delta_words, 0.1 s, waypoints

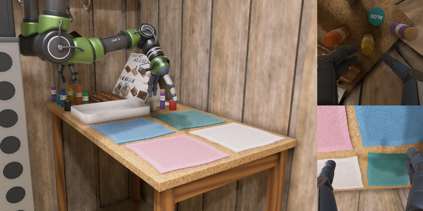R 19 219 1120, 14 98 10, -58 0 82, 126, tips 0 -75 146, 12 74 147, -12 74 147. L -508 244 1674, 0 100 0, -90 0 43, 41, tips 0 29 145, 12 -29 147, -12 -29 147. Base. Camera 1167, 0 22 97, 100 -1 0

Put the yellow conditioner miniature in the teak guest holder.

R right 0 tipaway 0 L right 3 down 22 near 1 tipaway 0 close 1t500500500i500501500m500501500 B500500500
